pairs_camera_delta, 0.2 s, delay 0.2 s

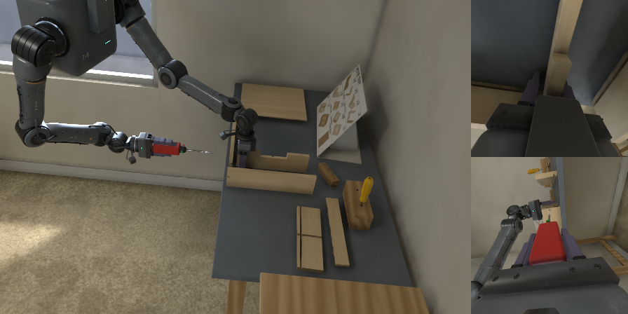R -270 -37 1884, 99 11 1, -9 80 59, 46. L 28 20 1901, -8 79 61, -6 61 -79, 39. Base. Camera 1192, 8 -79 -61

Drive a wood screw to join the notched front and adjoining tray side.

R: position x=+0 y=-1 z=+0 rotation rx=+0.0 ry=+0.1 rz=-0.1 grip=-10 | L: position x=+0 y=+0 z=+0 grip=-39 | base forward=+0 left=+0 turn_left=+0.0
